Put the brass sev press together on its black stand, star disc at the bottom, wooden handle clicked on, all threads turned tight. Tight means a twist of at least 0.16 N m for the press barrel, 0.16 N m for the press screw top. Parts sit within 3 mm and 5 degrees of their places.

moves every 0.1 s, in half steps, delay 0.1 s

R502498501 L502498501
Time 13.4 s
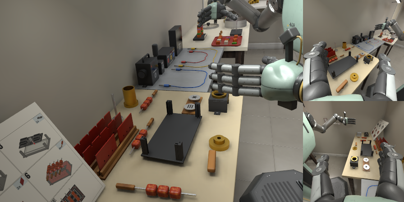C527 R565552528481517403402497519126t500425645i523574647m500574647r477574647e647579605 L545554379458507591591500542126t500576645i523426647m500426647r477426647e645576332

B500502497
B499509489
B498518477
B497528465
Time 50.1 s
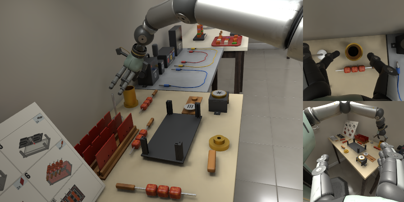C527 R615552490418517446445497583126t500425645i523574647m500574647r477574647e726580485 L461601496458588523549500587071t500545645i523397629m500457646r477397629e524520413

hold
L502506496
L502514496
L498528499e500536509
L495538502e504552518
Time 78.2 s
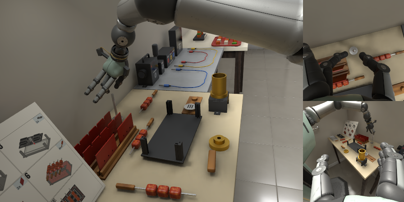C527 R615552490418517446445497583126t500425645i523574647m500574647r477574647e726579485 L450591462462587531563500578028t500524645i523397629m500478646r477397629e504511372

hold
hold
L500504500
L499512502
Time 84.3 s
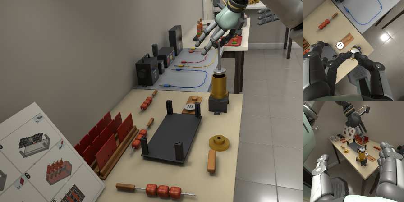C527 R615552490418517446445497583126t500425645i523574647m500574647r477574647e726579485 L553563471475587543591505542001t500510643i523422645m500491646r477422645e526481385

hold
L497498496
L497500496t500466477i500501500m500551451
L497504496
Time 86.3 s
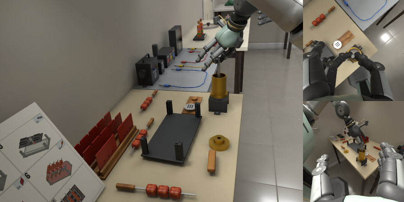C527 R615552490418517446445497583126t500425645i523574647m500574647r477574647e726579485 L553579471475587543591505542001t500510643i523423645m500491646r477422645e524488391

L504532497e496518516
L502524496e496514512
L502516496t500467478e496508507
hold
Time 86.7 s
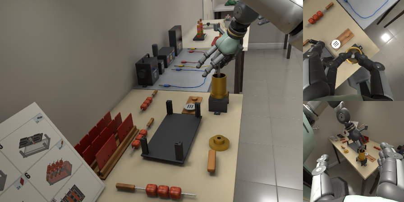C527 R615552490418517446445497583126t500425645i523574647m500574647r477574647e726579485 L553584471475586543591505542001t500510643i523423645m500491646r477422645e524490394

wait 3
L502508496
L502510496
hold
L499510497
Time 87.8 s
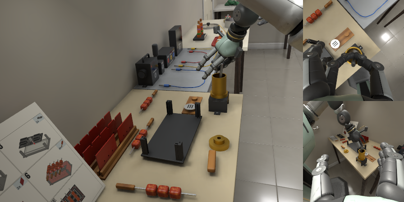C527 R615552491418517446445497583126t500425645i523574647m500574647r477574647e726579485 L553586471475587543591505542000t500508642i523423645m500497644r477422645e524492395

L503498495t500501503m500499503
L501498494i500478486
Lt500498501
Lt500497499m500506498
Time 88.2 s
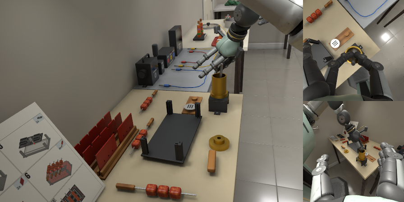C527 R615552490418517446445497583126t500425645i523574647m500574647r477574647e726579485 L554586471475587543591505542000t500510645i523398630m500494647r477399630e524491395

Lt500481490i500503503m500529482r500503502
Li500507506m500529482r500506505
Lt500488494i500508506m500519489r500506505
Lt500492496m500514492
Lt500500498i500500499m500503496r500499500
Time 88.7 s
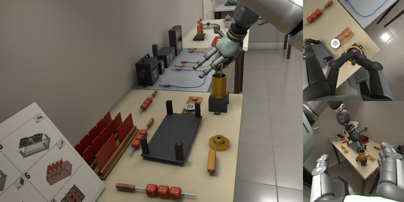C527 R615552490418517446445497583126t500425645i523574647m500574647r477574647e726579485 L553586471475587543591505542000t500508644i523403634m500496646r477402633e524491395

Lt500511500i500494495m500489500r500496496
Lt500515500i500493494m500482501r500494495
Li500495496
Li500497497m500489501r500496496
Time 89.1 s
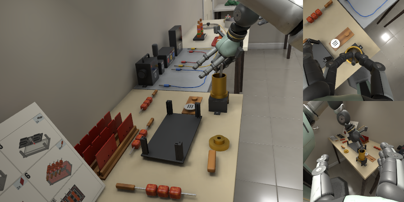C527 R615552490418517446445497583126t500425645i523574647m500574647r477574647e726579485 L553586471475587543591505542008t500515644i523401632m500489646r477402633e524491395

Li500498499m500496500
Lt500501501r500499499
hold
L499496497t500499500m500501500
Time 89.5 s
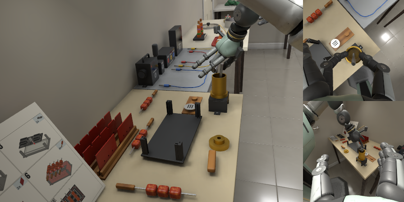C527 R615552490418517446445497583126t500425645i523574647m500574647r477574647e726579485 L553586471475587543591505542027t500523644i523397629m500479647r477398630e524491395

L499494497t500499500
L499492497t500499500
L502492496
hold
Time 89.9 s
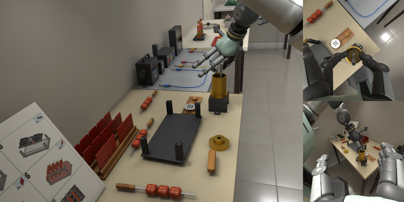C527 R615552490418517446445497583126t500425645i523574647m500574647r477574647e726579485 L553585471475587543591505542025t500522645i523397629m500479647r477397629e524491394

hold
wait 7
L498500499
hold
hold
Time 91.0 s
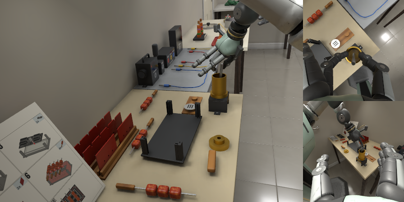C527 R615552490418517446445497583126t500425645i523574647m500574647r477574647e726579485 L553585471475587543591505542025t500522645i523397629m500480647r477397629e524491394

hold
L503498490
L506498483
L510498480
L509498482
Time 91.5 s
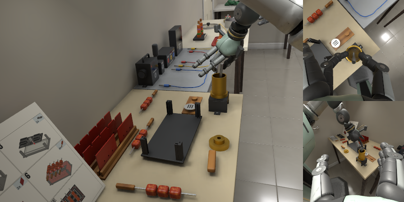C527 R615552490418517446445497583126t500425645i523574647m500574647r477574647e726579485 L554585470475587543591505542025t500522645i523397629m500480647r477397629e524491394

L506498488
hold
hold
Lt500498500m500502500
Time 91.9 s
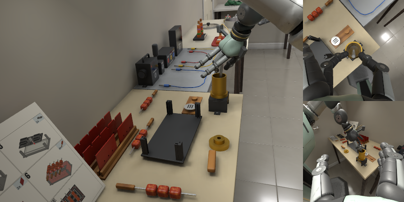C527 R615552490418517446445497583126t500425645i523574647m500574647r477574647e726579485 L555585468475587543591505542025t500522645i523397629m500480647r477397629e524490394

Lt500495500m500506500
Lt500495500
Lt500495500m500506500
Lt500495500m500506500
Lt500495500m500506500
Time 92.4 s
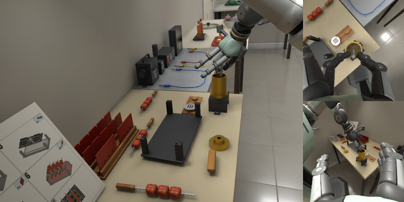C527 R615552490418517446445497583126t500425645i523574647m500574647r477574647e726579485 L555585468475587543591505542014t500517645i523397629m500486647r477397629e524490394

Lt500495500m500506500
Lt500495500m500503500
Lt500498499m500505498
Lt500493497i500502502m500513494r500503503
Lt500488494i500506505m500521489r500506505
Lt500486493i500508506m500523488r500506505
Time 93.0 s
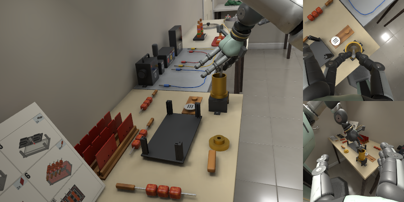C527 R615552490418517446445497583126t500425645i523574647m500574647r477574647e726579485 L555585468475587543591505542006t500513645i523398629m500489647r477398629e524490394

L499498497t500485493i500507506m500523488r500506505
L498498499i500506505r500506505
L496500503i500507505r500506505
L495500506r500507505
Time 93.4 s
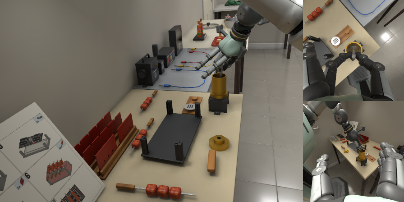C527 R615552490418517446445497583126t500425645i523574647m500574647r477574647e726579485 L555585468475587543591505542004t500512644i523405636m500491646r477404635e524490394

L496502507
L496502507t500486494i500504502
L495502506i500505503r500502501
L496502503
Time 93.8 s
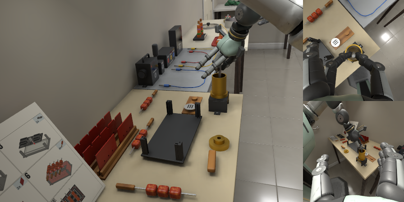C527 R615552490418517446445497583126t500425645i523574647m500574647r477574647e726579485 L554585470475587543591505542004t500512644i523412640m500490646r477411640e524491394

L498502499i500505503r500502501
Li500503501r500504502
hold
Li500501500r500504502
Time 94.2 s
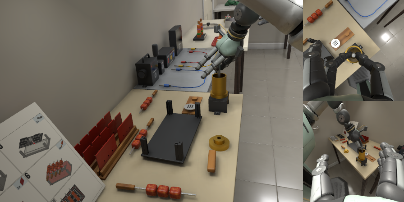C527 R615552490418517446445497583126t500425645i523574647m500574647r477574647e726579485 L554586471475587543591505542004t500512644i523418644m500490646r477414642e523491394

Li500503501r500504502
hold
Li500504502r500504502
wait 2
Lt500493497i500500499m500512495r500501500
Lt500499500i500499499m500501500r500499499
Lt500501500m500499500r500498499
Lt500501500
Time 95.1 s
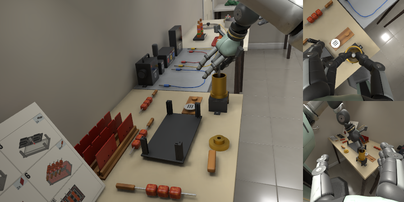C527 R615552490418517446445497583126t500425645i523574647m500574647r477574647e726579485 L554586471475587543591505542006t500513645i523422645m500489647r477420644e523491394

L499500497t500501500m500500499
Lt500501500m500500499
Lt500505500i500498499m500495500r500499500
Lt500510500i500489494m500490500r500489494
Lt500509500i500486492m500491500r500486492
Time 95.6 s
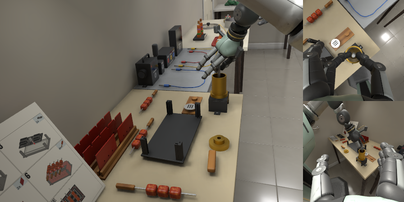C527 R615552490418517446445497583126t500425645i523574647m500574647r477574647e726579485 L553586471475587543591505542010t500515645i523422644m500488646r477418643e523491395

Lt500505500i500482489m500495500r500485489
Lt500501500i500488492r500490492
Li500492494r500493494
Li500494495
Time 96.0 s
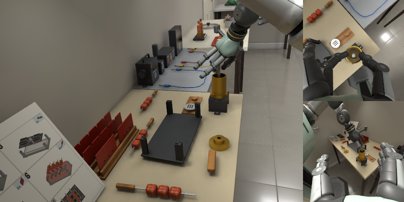C527 R615552490418517446445497583126t500425645i523574647m500574647r477574647e726579485 L553586471475587543591505542025t500523645i523404635m500480647r477405636e523491395

L502496496r500494495
L502494496i500497498r500494495
L499492497i500498499r500496496
L499486497500498500500t500503500i500499499m500496500r500497497
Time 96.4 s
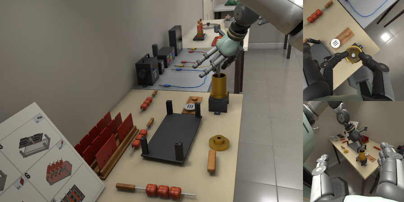C527 R615552490418517446445497583126t500425645i523574647m500574647r477574647e726579485 L554585471475587543591505542025t500522645i523399630m500480647r477400632e523491394

L499480497500496500500t500507500m500493500
L500466496499490497500t500510500m500490500
L496448494499482497500t500510500m500491500
L477448484497472496500i500498498e514468480
